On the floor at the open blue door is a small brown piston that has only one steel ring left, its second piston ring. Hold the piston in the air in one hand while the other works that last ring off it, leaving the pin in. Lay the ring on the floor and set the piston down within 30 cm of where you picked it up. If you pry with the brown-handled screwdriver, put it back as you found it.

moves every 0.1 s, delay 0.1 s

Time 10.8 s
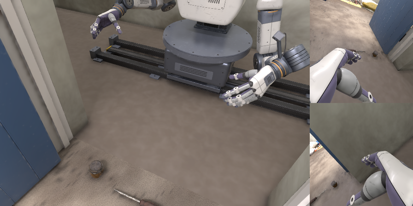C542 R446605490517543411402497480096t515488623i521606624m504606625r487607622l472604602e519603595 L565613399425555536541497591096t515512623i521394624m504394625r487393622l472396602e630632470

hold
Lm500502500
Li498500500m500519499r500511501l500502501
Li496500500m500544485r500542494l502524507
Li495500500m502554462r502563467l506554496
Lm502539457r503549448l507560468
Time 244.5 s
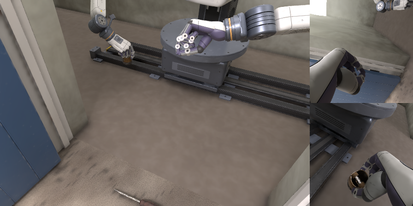C542 R462648512510597524592500461028t515516624i515574625m507545563r490543556l478541551e434555571 L517579396432568473565539435000t515454616i518447620m506465576r490457556l478458551e646551405

B501494504
B500501517
B500502535
B500500551
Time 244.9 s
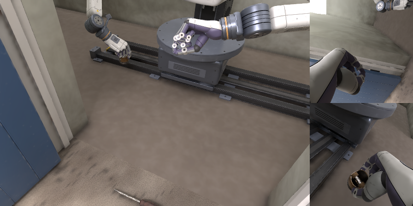C542 R460648512510597524593500463028t515516624i515574625m507545563r490542556l478541551e429555571 L516579396433568472566539436000t515454616i518447620m506465576r490457556l478458551e643551408

Rt500524495l500501500 B500500559
B500500559
B500499551
B500499536
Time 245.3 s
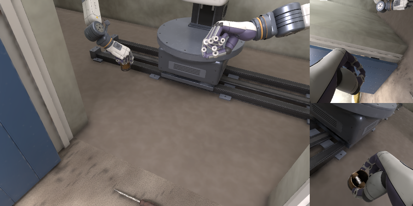C542 R464648494505597526598500481028t513516624i515574625m507545563r490543556l478542551e423555549 L540579390439568461576539449000t515454616i518447620m506465576r490457556l478458551e661551423

B500499518
hold
hold
hold
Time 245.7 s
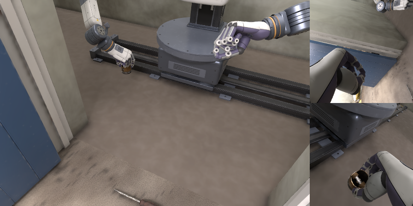C542 R465648489504597526599500485028t513516624i515574625m507545563r490543556l478542551e421555540 L546579390441568458579539453000t515454616i518447620m506465576r490457556l478458551e667551430

hold
R501496496 L503509494497498500500
R503493492 L506518488493496499500
R505489488499501500500 L510529482489493498500
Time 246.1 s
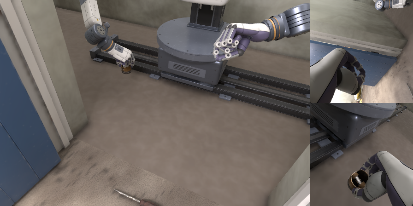C542 R465647488504597526599500485028t513516624i515574625m507545563r490543556l478542551e421555540 L547581388441567455580538453000t515454616i518447620m506465576r490457556l478458551e667551430

R506487485t503524495r500501500 L512534478486492497500
R507485483499501500500 L516539477485491496500
R507484482499501500500 L519541479484492495500
R507483482499502500500 L522541482483492494500
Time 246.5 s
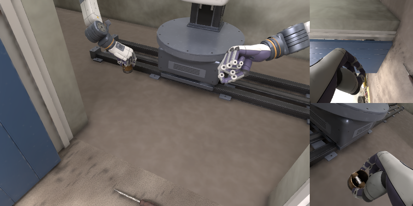C542 R468642482504597524599500484028t514516624i515574625m507545563r490543556l478542551e421555538 L553595378451559436586525456000t515454616i518447620m506465576r490457556l478458551e668554432

R507483481 L524539484483492493500
R507484481499501500500 L526538488483493492500
R507484481499501500500 L527537491484494491500
R507484481499502500500 L528535494484495491500
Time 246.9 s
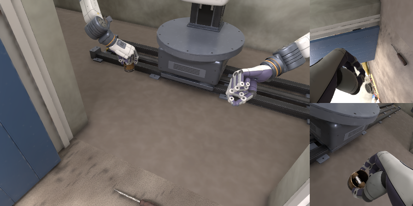C542 R471635474505597523598500482028t514516624i515574625m507545563r490543556l478542551e421555534 L563611372463546419592505461000t515454616i518447620m506465576r490457556l478458551e669557436

R507484481 L529533496484495490500
R507484482499501500500 L530533500484496489500
R507484482499501500500 L529530501485496489500
R508483481499502500500 L530529504485497489500
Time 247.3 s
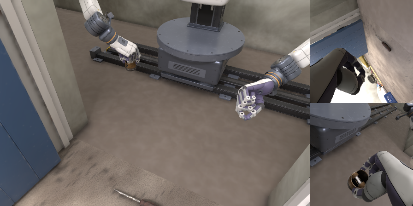C542 R474629467505597522598499480028t514516624i515574625m507545563r490543556l478542551e421555530 L575624371475531408594484469000t515454616i518447620m506465576r490457556l478458551e670558438

R507484481499502500500 L529527506485498488500
R507484482 L530525509485498487500
R507484482499501500500 L530523511485498487500
R507484482499501500500 L529520514486499488500
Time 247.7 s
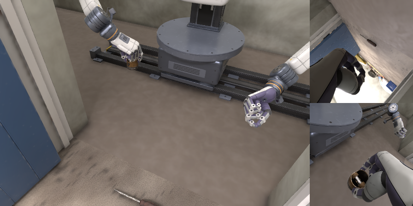C542 R476623460505598521598499478028t514516624i515574625m507545563r490543556l478542551e421555524 L586633373481516403590464476000t515454616i518447620m506465576r490457556l478458551e672560441

R507483481498501500500 L528519515486500487500
R507483481499502500500 L520515512485500488500
R507484481499502500500 L509509507484501490500
R507485482 L490501499483501493500
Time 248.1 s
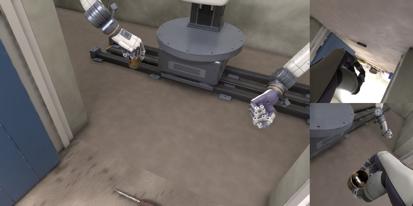C542 R480615451506598519597499476028t514516624i515574625m507545563r490543556l478542551e421554519 L597640379483497402581443488000t515454616i518447620m506465576r490457556l478458551e673562444

R507484481499501500500 L476494492481501495500
R507483481499501500500 L467489488481501496500
R508483482499501500500 L466488489481500496500
R507484482499502500500 L465486490482500496500
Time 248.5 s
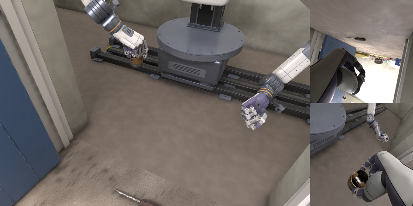C542 R483609443506598517597499475028t514516624i515574625m507545563r490543556l478542551e423553512 L587637376480472406576436503000t515454616i518447620m506465576r490457556l478458551e668572445

R507484481498502500500 L463485491481500496500
R507484481 L462483492481499496500
R508484481499501500500 L461482494481498496500
R507484482499501500500 L461480495482498496500
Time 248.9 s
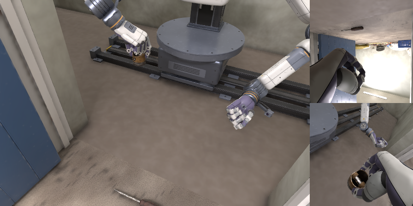C542 R486602436506599516596498473028t514516624i515574625m507545563r490543556l478542551e424552506 L572629372479449417572434521000t515454616i518447620m506465576r490457556l478458551e658583444

R507484482499501500500 L461479497482498495500
R507484482499502500500 L460477498482497495500
R507484481499502500500 L459476499482496496500
R507484482 L459474500482496496500
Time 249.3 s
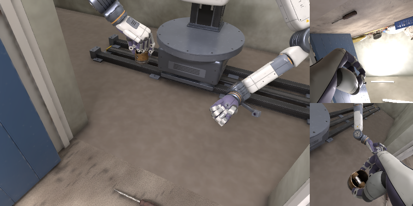C542 R489596428507599514596498471028t514516624i515574625m507545563r490543556l478542551e426550499 L556620371477431431566438541000t515454616i518447620m506465576r490457556l478458551e646592443

R507483481499501500500 L458472503482496496500
R507484482498501500500 L459470505482495496500
R507484482498501500500 L459470506482494496500
R507485483499502500500 L461470507483494496500
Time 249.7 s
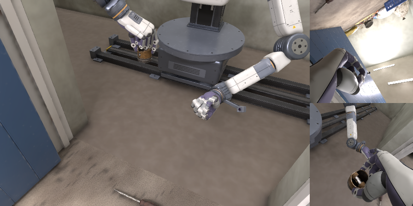C542 R492589421507599513595497469028t514516624i515574625m507545563r490543556l478542551e429548492 L539607373477416450559447561000t515454616i518447620m506465576r490457556l478458551e632599441

R506485483 L463471508484494497500
R506487485499501500500 L468473509486494497500
R505489488 L474478508489495498500
R503492492499501500500 L481484506492496499500
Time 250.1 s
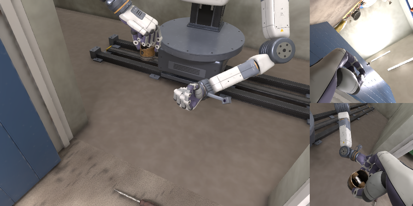C542 R495584414507599511595497468028t514516624i515574625m507545563r490543556l478542551e432545486 L524595377477409467551460576000t515454616i518447620m506465576r490457556l478458551e618602440

R502494494 L486488504494498499500
R501497496 L493493502
hold
hold
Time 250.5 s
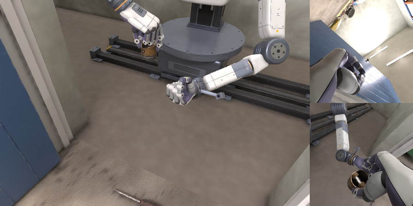C542 R496582412507599511594497467028t514516624i515574625m507545563r490543556l478542551e433544484 L519591379476407473548465580000t515454616i518447620m506465576r490457556l478458551e612602439

L500501500
hold
Lt501525507i503487505m500497510r499501508l500501507
Lt502530507i502483505m500495512
Lt503529508i502482505m500495512r499501508l499501507
Lt503527503i501482503m499493512r499499509l498500508
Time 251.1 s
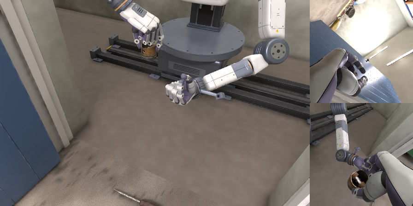C542 R496582412507599511594497467028t514516624i515574625m507545563r490543556l478542551e433544484 L519591379476407473549464580006t517471622i520438624m506463585r489458562l478459556e612602439

Lt502525500i501482501m499492511r499499509l499500508
Lt500525498i501481500m500491511r499498509l499499508
Lt499522496i502481499m500490510r500497509l500497508
Lt498521493i501481497m500489510r500496510l500496508
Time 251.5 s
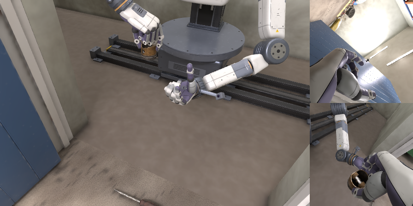C542 R496582412507599511594497467028t514516624i515574625m507545563r490543556l478542551e433544484 L519591379476407473549464580056t519505624i521414626m505454600r488457573l476459566e612602439

Lt498518492i501482495m500488509r500495509l500496508
Li501482494m500487508r500494509l500495508
Li501483493m500486507r500493509l500494508
Li501483491m500485506r500492509l500493507
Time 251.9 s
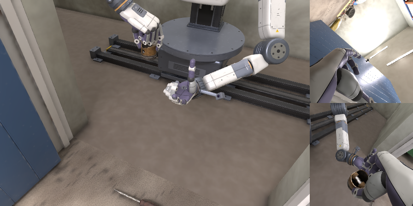C542 R496582412507599511594497467028t514516624i515574625m507545563r490543556l478542551e433544484 L519591379476407473549464580096t517525618i523389621m505439612r488452585l476454577e612602439

Li501486491m500484505r500491508l500492507
Li501489492m500484504r500490508l499491506
Lm500483503r499489507l499491506
Lm499483501r499489506l499490505
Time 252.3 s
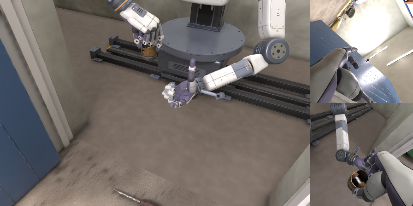C542 R495582412507599511594497467028t514516624i515574625m507545563r490543556l478542551e433544484 L519591379476407473549464580096t517526617i524370610m505418620r488441597l476444587e612602439

Lm499482500r499488506l499489504
Lm500482498r499487505l498489504
Lm500483497r499486504l498488503
R504500496 Lm500487498r499486503l498488502
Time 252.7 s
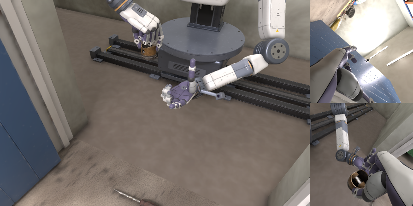C542 R496582412507599511594497467028t514516624i515574625m507545563r490543556l478542551e433544484 L519591379476407473549464580096t517526617i524367608m504395621r487425605l474431593e612602439

R508500491 Lm500491499r500485501l498488501
R512501485 Lm500494500r499485500l497487500
R515501480500500501500 Lt500503498m500494500r500488500l498490500
R517501477 Lm500494500r499492501l498492500
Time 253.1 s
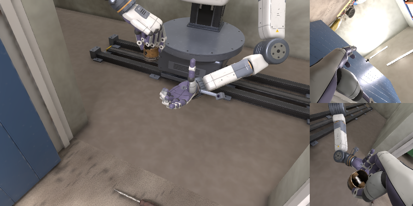C542 R498582408507599511594497467028t514516624i515574625m507545563r490543556l478542551e436544480 L519591379476407473549464580096t517527617i524367608m504381619r486406608l471415595e612602439

R518501476 Lm500494499r500494501l499494500
R518502476 Lm500494499r500495502l499495500
R518502476 Lm500494499r500495501l499495501
R518501476 Lm500494499r500495501l499496501
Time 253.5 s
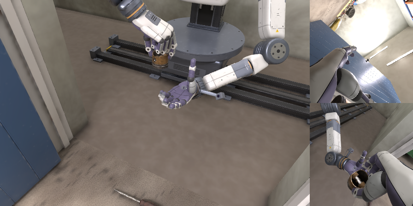C542 R506583399507599511594498467028t514516624i515574625m507545563r490543556l478542551e444544471 L519591379476407473549464580096t517530615i524367608m504372618r486396609l469405595e612602439

R519502476 Lm500494498r499494501l499496500
R518506478 Lm500494497r499495501l499495500
R517511480 Lm500494497r500494500l499495499
R513517484 Lr500494500l499495499
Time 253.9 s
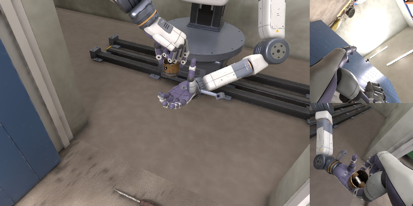C542 R513584389507599511594498467028t514516624i515574625m507545563r490543556l478542551e454543463 L519591379476407473549464580096t517530615i524367608m504364616r485388611l468399596e612602439

R510520489 Lr500494500l499495499
R507520493 Lr499494500
R506516495 Lr499494499l500496499
R504512496 Lr500494499l499496499
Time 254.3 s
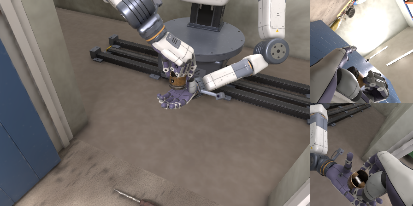C542 R518592384507599511594497467028t514516624i515574625m507545563r490543556l478542551e461546459 L519591379476407473549464580096t517530615i524367608m504360614r485380610l466392595e612602439

R503508497 Lr500494498l499496498
R502504498 Lr500494498l499496498
Lr499494498l499496498
Lr499495498l499496498
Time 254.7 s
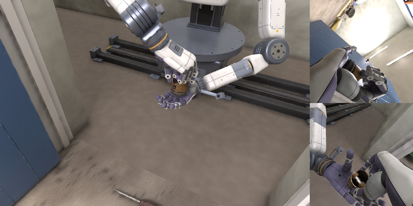C542 R519595383507599511594497467028t514516624i515574625m507545563r490543556l478542551e463548458 L519591379476407473549464580096t517530615i524367608m504360614r484372608l465387593e612602439

Rt503524495 Lr499495497l499497498
Lr500495497l499496498
R500500500 Lr500495497l499497498
R500502500 Lr500496498l499496497
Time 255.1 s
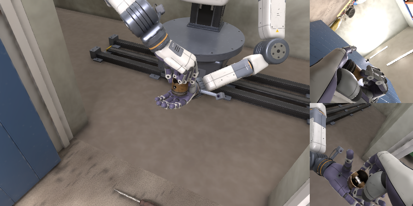C542 R519595383506599511594497467028t515516624i515574625m507545563r490543556l478542551e463548458 L519591379476407473549464580096t517530615i524367608m504360614r483365605l464382590e612602439

R500503500 Lr500496497l499497497
R500504500 Lr500496497
R500503500
R499503499
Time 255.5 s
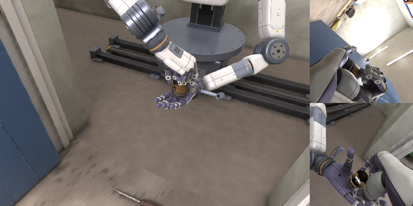C542 R519597383507599511594497467028t515516624i515574625m507545563r490543556l478542551e463548458 L519591379476407473549464580096t517530615i524367608m504360614r483358601l462378586e612602439

R499503499
R500503500
R500503500
R500503499
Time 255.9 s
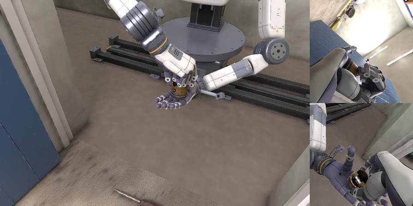C542 R519598382507599511594497467028t515516624i515574625m507545563r490543556l478542551e464549458 L519591379476407473549464580096t517530615i524367608m504360614r483358600l462378586e612602439

R500504499
R500503500
R500504500
R500504500
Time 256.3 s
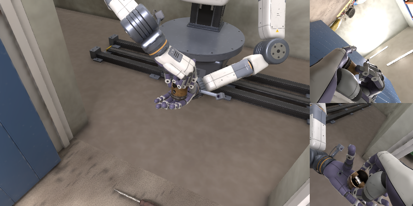C542 R519599382507599511594497467028t515516624i515574625m507545563r490543556l478542551e464550458 L519591379476407473549464580096t517530615i524367608m504360614r483358600l462378586e612602439

R500499500 L500500500
hold
Rt500525495
hold
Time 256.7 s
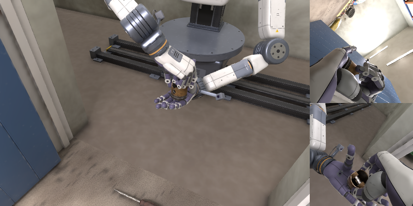C542 R519599382507599511594497467028t515516624i515574625m507545563r490543556l478542551e464550458 L519592379476407473549465580096t517530615i524367608m504360614r483358600l462378586e612602439

hold
hold
R500493501
R501484502
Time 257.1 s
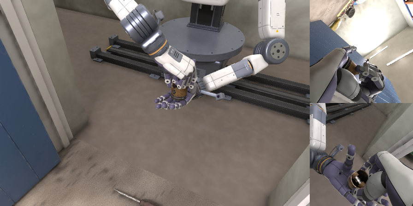C542 R519599382507599511594497467028t514516624i515574625m507545563r490543556l478542551e464550458 L519592379476407473549464580096t517530615i524367608m504360614r483358600l462378586e612602439

R501474503
R500470504
R500471504
R501476503
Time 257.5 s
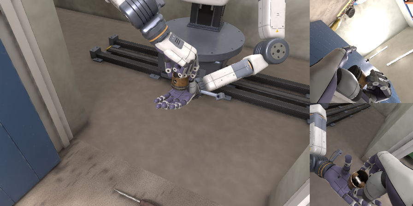C542 R519589384506599511594497467028t514516624i515574625m507545563r490543556l478542551e462546458 L519592379476407473549464580096t517530615i524367608m504360614r483358600l462378586e612602439

R500482503 L500500500
R500487502
R500493501
hold
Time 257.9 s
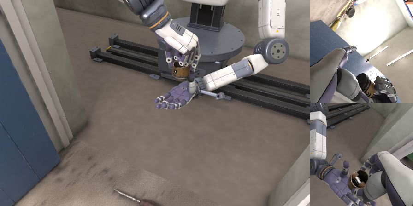C542 R519583385506599511594497467028t514516624i515574625m507545563r490543556l478542551e460542458 L519591379476407473549464580096t517530615i524367608m504360614r483358600l462378586e612602439

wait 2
Lt505497502i500499499
Lt529477507i501496497m500498499r500500499
Lt556443498i501494495m500493495r500499499
Lt556411477i502491491m500489491r499498498l499500499
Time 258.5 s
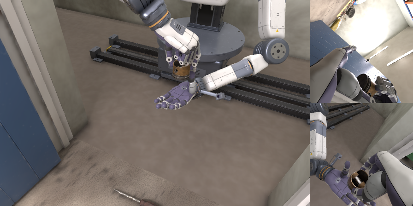C542 R519582385507599511594497467028t514516624i515574625m507545563r490543556l478542551e460541458 L519592379476407473549464580096t527524618i525366607m504359613r483358600l462378586e612602439

Lt519399457m500490490r499498498l498500499
Lt482421460i501496495
Lt473457478
Lt484484491i500500499m500499500
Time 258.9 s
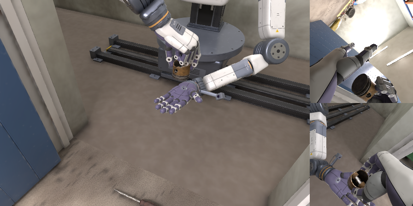C542 R519582385507599511594497467028t514516624i515574625m507545563r490543556l478542551e460541458 L519592379476407473549464580045t574412582i526358599m504348603r482356598l461378585e612602439

Lt495498501i499516510m500510509r501504504l500500501
Lt502503503i498540512m500534518r502521514l501509508
Lt507507505i497551505m501554511r503542514l505529514
Lt505505503i498539494m501551500r503553504l506543507
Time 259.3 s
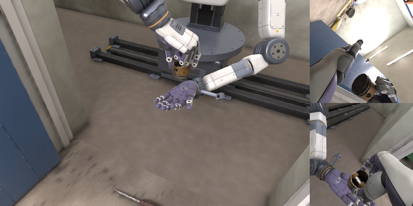C542 R520582385507599511594497467028t514516624i515574625m507545563r490543556l478542551e460541458 L519592379476407473549464580013t559398576i525379612m504362614r483363604l461379588e612602439

Lr502537495l506540496
Lt502501500i500506497m500512497r501519495
Lt501501501i500503498m500506497r501508498l501509496
Rt503524495 Lr501505498l501503499
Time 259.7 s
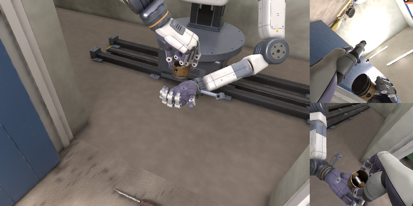C542 R520582385507599511594497467028t514516624i515574625m507545563r490543556l478542551e460541458 L519592379476407473549464580000t564403579i523418606m505412614r486416608l468428592e612602439

Li499514492m500516490r501517491l502512493
hold
Li500512492m500513491r500513492l501510493
Li500503498m500503498r500503498l500502498
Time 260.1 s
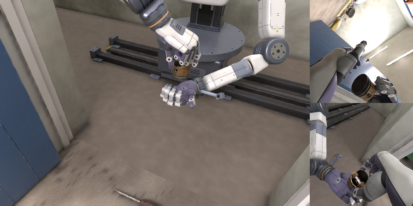C542 R519582385507599511594497467028t515516624i515574625m507545563r490543556l478542551e460541458 L519592379476407473549464580000t565404580i522430599m505427605r487433600l470440586e612602439

Li500503498m500503498r500503498l500502498
Lt499500500i500503498m500503497r500503498l500502498
Li500503497r500503497
Lt500501500i500501499m500502499
